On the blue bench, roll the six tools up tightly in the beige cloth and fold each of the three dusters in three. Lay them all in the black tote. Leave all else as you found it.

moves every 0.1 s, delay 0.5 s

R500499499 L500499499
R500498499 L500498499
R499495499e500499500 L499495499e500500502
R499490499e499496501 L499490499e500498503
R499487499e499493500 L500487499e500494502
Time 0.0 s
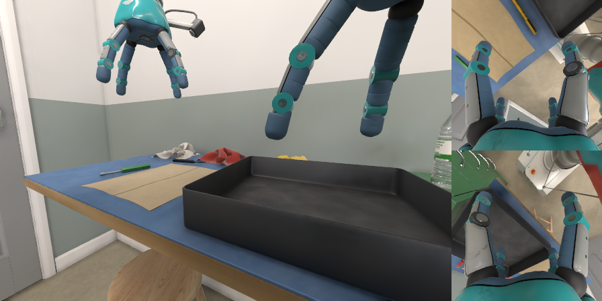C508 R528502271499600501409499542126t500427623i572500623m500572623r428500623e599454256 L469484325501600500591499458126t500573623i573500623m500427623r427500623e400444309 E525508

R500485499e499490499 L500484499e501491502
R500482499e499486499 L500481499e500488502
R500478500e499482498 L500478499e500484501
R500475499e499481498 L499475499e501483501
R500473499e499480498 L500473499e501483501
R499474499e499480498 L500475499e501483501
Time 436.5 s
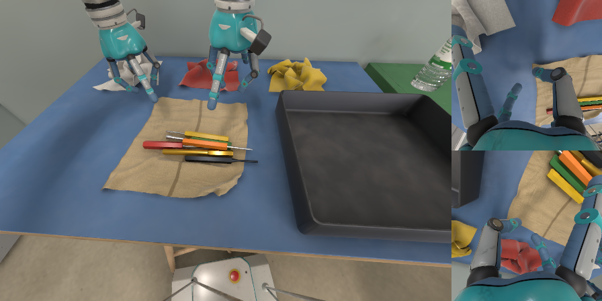C551 R502550336500600500405500530027t500480623i597500608m500520623r404500609e568477313 L447557349510600500582492557028t500521623i596500609m500479623r404500609e411485286 E491552

R495498490500482500500
R495499490500481500500
R495499490500481500500
R496498490500482500500
R496498490500482501500e497496501
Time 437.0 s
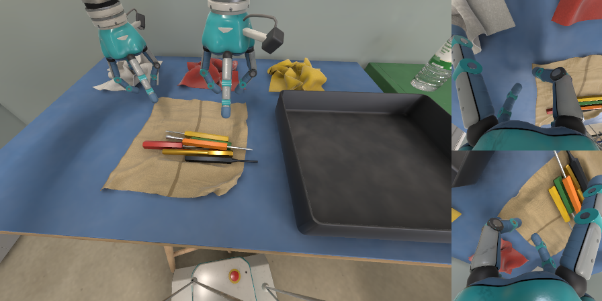C551 R500550332500600500400500495027t500480623i597500608m500520623r404500609e566477313 L447557349510600500582492557028t500521623i596500609m500479623r404500609e411485286 E491552

R496499490500482501500
R496500491500482500500
R496500490500482500500
R496501489500481500500
R495502488501481500500
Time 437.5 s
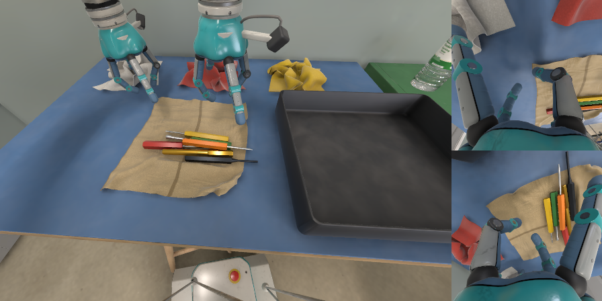C551 R497550326500600500408500460027t500480623i597500608m500520623r404500609e565476313 L447557349510600500582492557028t500521623i596500609m500479623r404500609e411485286 E491552

R495502487500482500500
R496502486500482500500
R497504486500482500500
R496505486500482501500
R496504486500482501500
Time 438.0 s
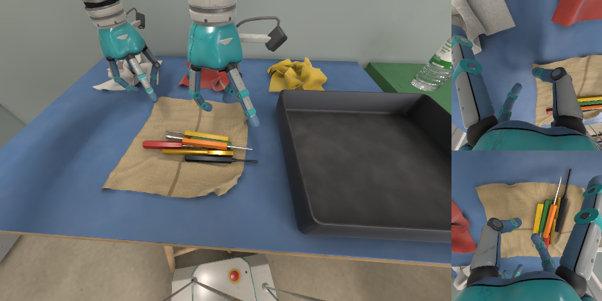C551 R494551320500600500430500428027t500480623i597500608m500520623r404500609e563476313 L447557349510600500582492557028t500521623i596500609m500479623r404500609e410485286 E491552

R497504487500482500500
R497505487500482500500
R497504488500483500500e494500499
R497503489500485500500e494497500
R498502491500489500500e496499500
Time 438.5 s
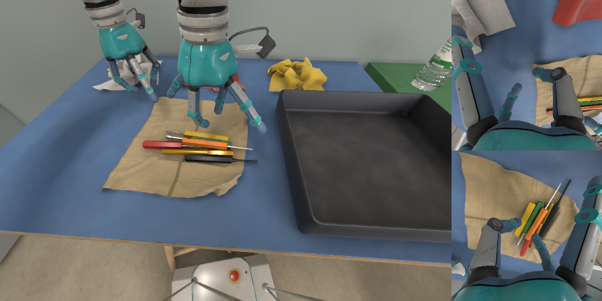C551 R492553314500600500456500410027t500480623i597500608m500520623r404500609e561477313 L447557349510600500582492557028t500521623i596500609m500479623r404500609e410485286 E491552

R499502494500492500500
hold
R500499498
hold
hold
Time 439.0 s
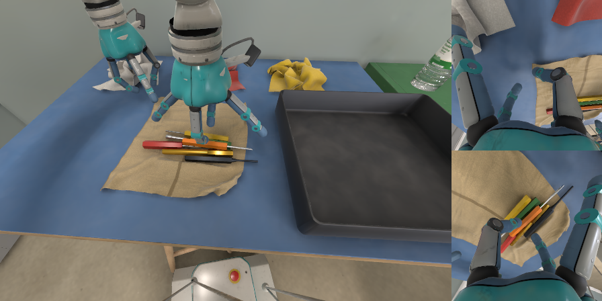C551 R491556308500600500484500401027t500480623i597500608m500520623r404500609e558478312 L447557349510600500582492557028t500521623i596500609m500479623r404500609e410485286 E491552

Ri502500498r498500497
hold
hold
Rr498500498
Rr498500498
hold
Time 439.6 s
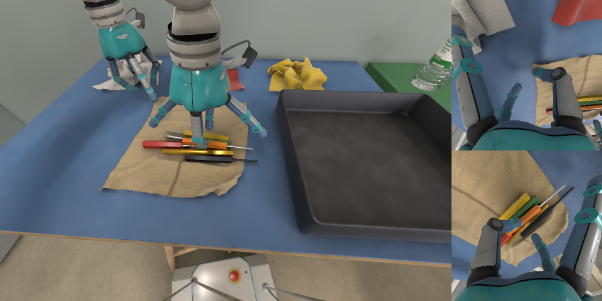C551 R490556307500600500488500401027t500480623i597500608m500520623r404500608e557478312 L447557349510600500582492557028t500521623i596500609m500479623r404500609e410485286 E491552

hold
hold
Rr498500498
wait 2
R500501501r498500498
R499503502
R499506502
R499508503r498500498
R499509502
R500508500
R500506500r498500498
R500504499
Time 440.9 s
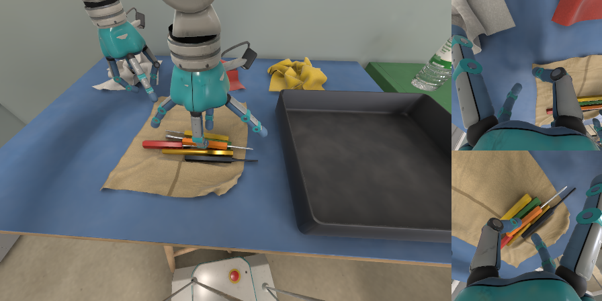C551 R490557308500600500488500401027t500480623i598500606m500520623r406500610e557479312 L447557349510600500582492557028t500521623i596500609m500479623r404500609e410485286 E491552

R500502499
Rr498500499
hold
Rr498500498
Rt500505501m500496500r497500498
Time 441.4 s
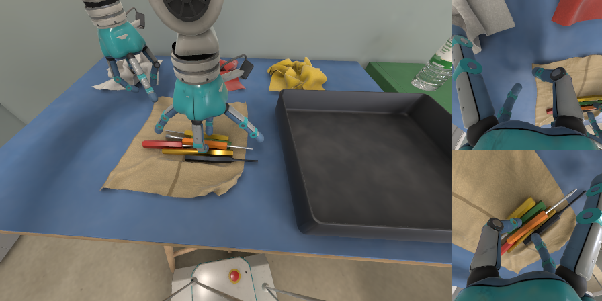C551 R490562309500600500488500401027t500480623i598500606m500520623r407500610e556482311 L447557349510600500582492557028t500521623i596500609m500479623r404500609e410485286 E491552

hold
Rt500505500
Rt500506500m500496500r499500499
Rt500506499
Rt500507499m500496500
Rt500508498m500496500
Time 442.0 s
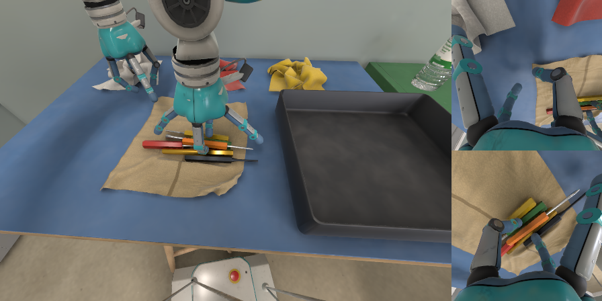C551 R490563309500600500488500401020t500484624i598500606m500517623r402500607e556482311 L447557349510600500582492557028t500521623i596500609m500479623r404500609e410485286 E491552

hold
Rt500505498m500496500
Rt500507497
Rt500507497m500496500
Rt500507497m500495499
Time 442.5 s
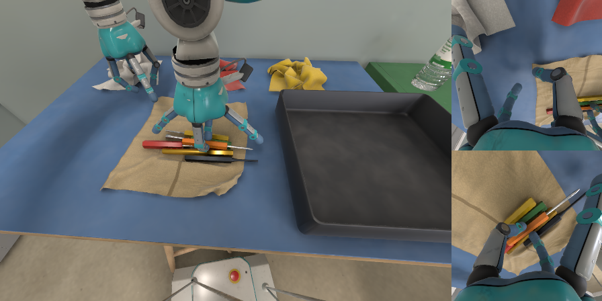C551 R490563309500600500488500401008t500492623i598500606m500513623r402500606e556482311 L447557349510600500582492557028t500521623i596500609m500479623r404500609e410485286 E491552

hold
Rt500502499
Rt500499500
hold
hold
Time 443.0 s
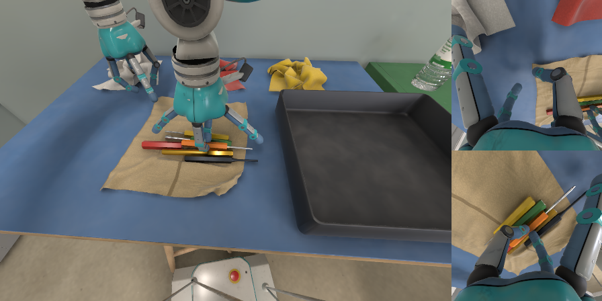C551 R490563309500600500488500401003t500498621i598500606m500514626r402500606e556482311 L447557349510600500582492557028t500521623i596500609m500479623r404500609e410485286 E491552

Rt500498500
Rt500495500m500504500
Rt500495500m500504500
Rt500495500
Rt500494500m500504500
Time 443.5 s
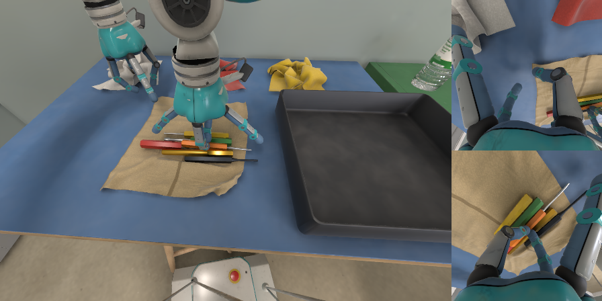C551 R490563309500600500488500401000t500498621i598500606m500510624r402500606e556482311 L447557349510600500582492557028t500521623i596500609m500479623r404500609e410485286 E491552

Rt500493501m500504500
Rt500492502
Rt500491502m500504500
Rm500504500
hold
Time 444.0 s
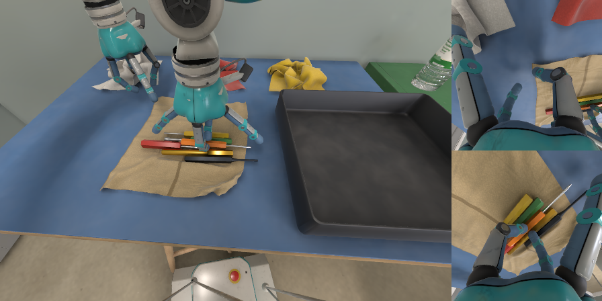C551 R490563309500600500488500401009t500491621i598500606m500514624r402500606e556482311 L447557349510600500582492557028t500521623i596500609m500479623r404500609e410485286 E491552

Rm500502499
hold
hold
hold
R500495499
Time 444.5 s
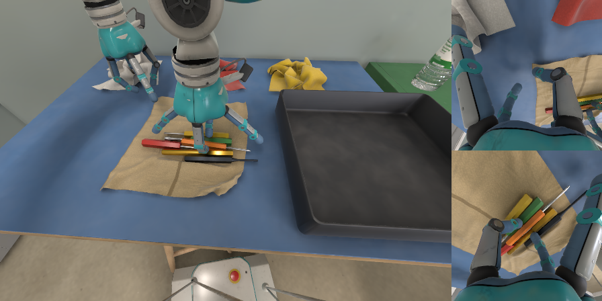C551 R490563309500600500488500401026t500480623i598500606m500519624r402500606e556482311 L447557349510600500582492557028t500521623i596500609m500479623r404500609e410485286 E491552

R500491499
R500488499
R501487499
R501488500
R500491500
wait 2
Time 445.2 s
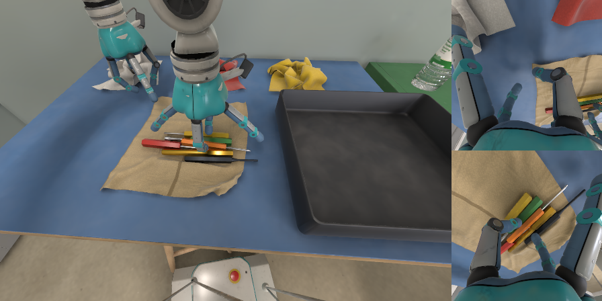C551 R490560309500600500488500401027t500480623i598500606m500520623r402500606e557480311 L447557349510600500582492557028t500521623i596500609m500479623r404500609e410485286 E491552

hold
Rt500498501i499500501m500503501r501500501
Rt500485504i493500506m500515504r507500506
Rt500467505i484500512m500533505r516500512
Rt500456500i478500514m500545500r522500514
Rt500463497i480500512m500537497r519500512
Rt500478495m500525495
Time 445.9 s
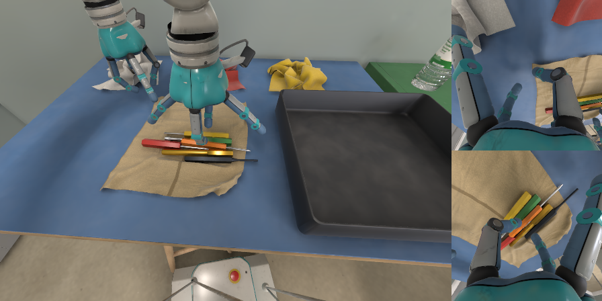C551 R490557309500600500488500401027t500480623i598500606m500520623r402500606e557478312 L447557349510600500582492557028t500521623i596500609m500479623r404500609e410485286 E491552

Rm500512496r506500503
Rt500496498
hold
R501498499t500510500i491500500m500493500r509500500
R502498498500502500500t500513500i488500500m500488500r512500500
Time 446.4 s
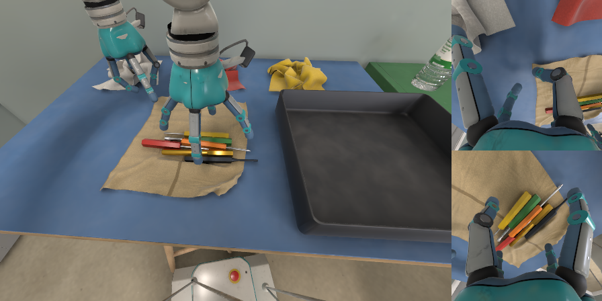C551 R490557309500600500488500401126t500429624i574500623m500569625r425500622e557478312 L447557349510600500582492557028t500521623i596500609m500479623r404500609e410485286 E491552

R503497498500504500500i489500500m500489500r512500500
R504497498500505500500t500507499i490500499m500490499r511500499
R504497498500505500500t500506500i490500500m500490500r511500500
R505497497500506500500t500505500i489500500m500489500r512500500
R505497497500506500500t500506500i489500500m500488500r512500500
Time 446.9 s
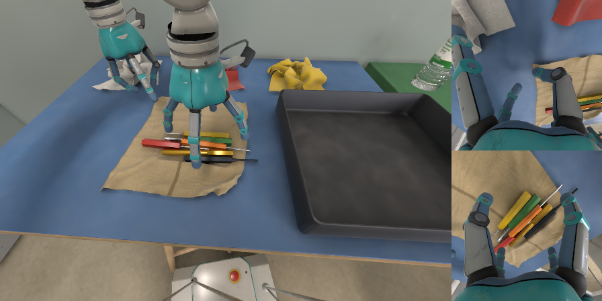C551 R490557309500600500487500401116t500436624i565500624m500565624r435500624e557478312 L447557349510600500582492557028t500521623i596500609m500479623r404500609e410485286 E491552

R505497497501506500500t500507500i489500500m500489500r512500500
R504497497501506500500t500507500i489500500m500488500r512500500
R504497498500506500500t500508500i488500500m500488500r512500500
R505497498500506500500t500508500i488500500m500488500r512500500
R505497497500506500500t500508500i488500500m500488500r512500500
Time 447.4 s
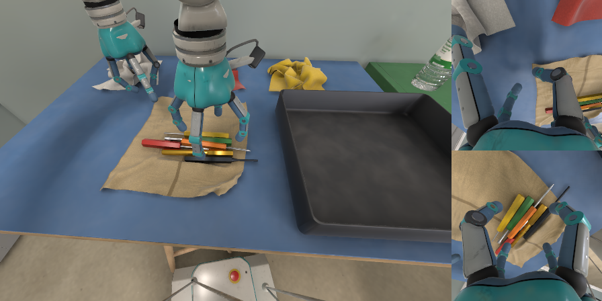C551 R493556308500600500476500403090t500446623i550500624m500549623r452500623e560478312 L447557349510600500582492557028t500521623i596500609m500479623r404500609e410485286 E491552

R505497497500506500500t500512500i487500500m500487500r512500500
R504497498500506500500t500512500i488500500m500489500r505500500
R504497498500506500500t500512500i494500500m500494500r506500500
R505496497500506500500t500513500i496500500m500496500r504500500
R505496497500506500500t500503499i494500498m500494498r506500498
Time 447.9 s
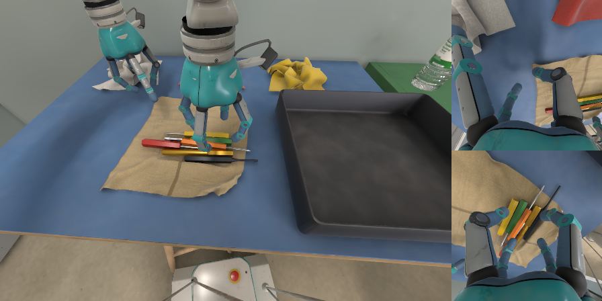C551 R495555307500600500465500406062t500458623i533500624m500533623r469500623e563478313 L447557349510600500582492557028t500521623i596500609m500479623r404500609e410485286 E491552

R504497497500506500500t500506497i488500495m500488495r513500495
R504497498500506500500t500502499i497500499m500498499r502500499
R504497498500505500500t500508499i494500498m500494498r506500498
R503497498500504500500t500511497i490500495m500490495r510500495
R502498498500503500500t500500501i505500502m500505502r495500502
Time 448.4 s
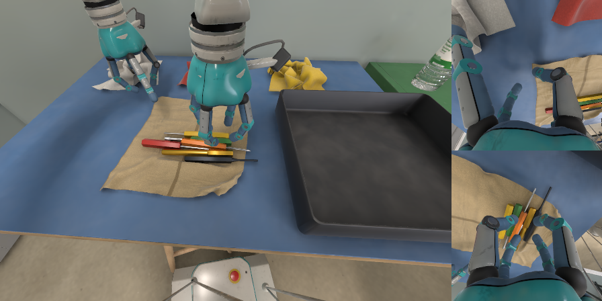C551 R497554306500600500455500411033t500475623i522500623m500522623r478500623e565477313 L447557349510600500582492557028t500521623i596500609m500479623r404500609e410485286 E491552

R502498498
hold
hold
hold
R503501498500503500500i499500500m500499500r501500500
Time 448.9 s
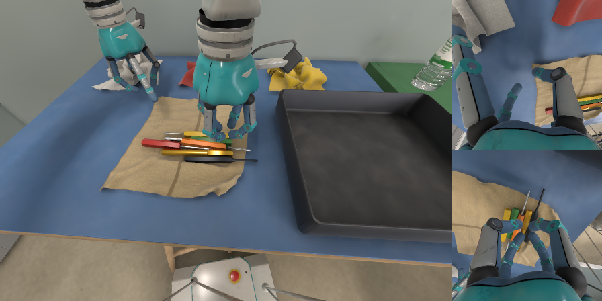C551 R499553305500600500447500415014t500484620i511500619m500511619r488500619e567477313 L447557349510600500582492557028t500521623i596500609m500479623r404500609e410485286 E491552

R507504496500506500500t500504499i493500498m500493498r506500498
R512508495500508500500t500503500i497500500m500497500r502500500
R515509494501510500500t500503499i496500498m500496498r504500498
R516509493501511499500t500507497i490500495m500490495r510500496
R515510493500511499500t500501500i499500500m500499500r501500500
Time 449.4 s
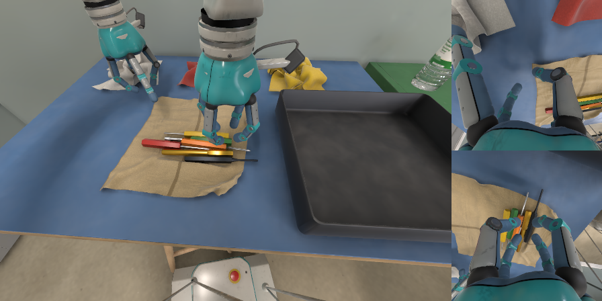C551 R500553305500600500445500416029t500478623i521500623m500521623r479500623e568477313 L447557349510600500582492557028t500521623i596500609m500479623r404500609e410485286 E491552

R512511495500507500500t500504499i494500498m500494498r505500498
R509511496500503500500t500507497i490500495m500490495r510500495
R506510497500501500500t500499501i501500501m500502501r499500501
R503507498t500496503i508500504m500508504r493500504e501502499
R501503499
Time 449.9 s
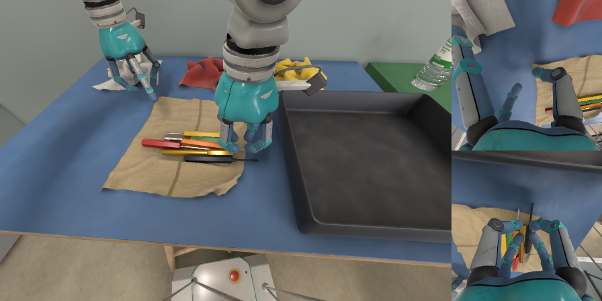C551 R508559302500600500431500428014t500485621i512500620m500512620r487500620e574481312 L447557349510600500582492557028t500521623i596500609m500479623r404500609e410485286 E491552

R500500500
Rt500499500r498500501
hold
Rt500498500i502500500m500502500r498500500
R500500499i502500500
